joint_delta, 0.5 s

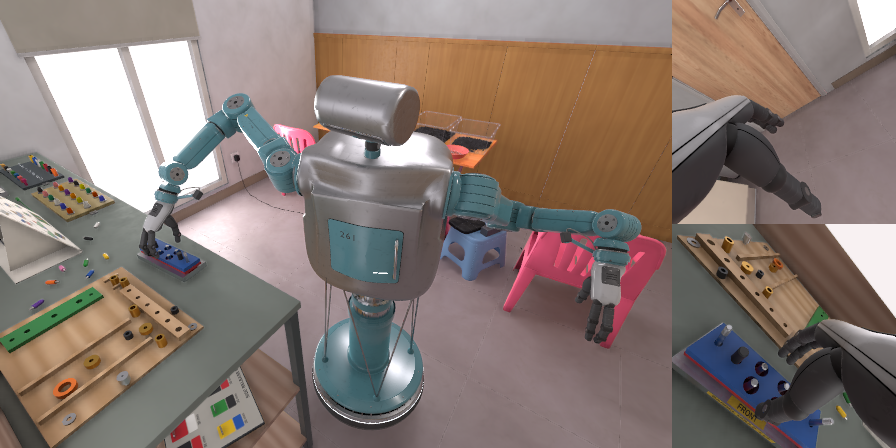R joints 74 136 -91 117 112 -27 -21, 250 -591 67, 0 -2 -100, 99 -16 0, 67, tips 15 6 125, 24 88 126, 7 88 125. L joints -42 18 88 124 90 -87 -37, 144 540 50, 0 0 -100, -100 0 0, 96, tips 15 12 123, 21 -106 124, 4 -106 125. Torso joints 218. Base. Camera 832 165 676, -78 -28 -56, -33 94 -1

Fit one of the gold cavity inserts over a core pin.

R505492560510521443483501t500499500i500499500m500499500
